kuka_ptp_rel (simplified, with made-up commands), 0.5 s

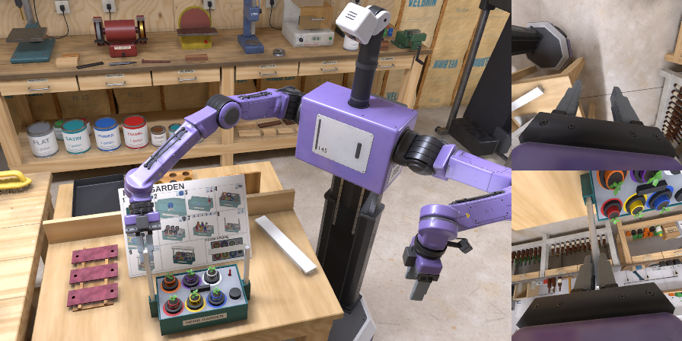R joints 108 13 1 46 64 -59 -77, 743 -246 237, 44 56 -70, -78 62 0, 13. L joints 143 81 45 114 -42 -115 10, 428 386 313, 0 0 -100, 85 53 0, 54. Torso joints 840. Base. Camera 1244 473 1152, -66 -47 -59, -61 79 4

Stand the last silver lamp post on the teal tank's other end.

R: PTP_REL {A1 -5.59, A2 0.36, A3 1.68, A4 -3.56, A5 0.12, A6 1.43, A7 -2.39}
R: GRIP(6.1)
L: PTP_REL {A1 0.07, A2 0.17, A3 0.00, A4 0.09, A5 -0.02, A6 -0.11, A7 0.04}
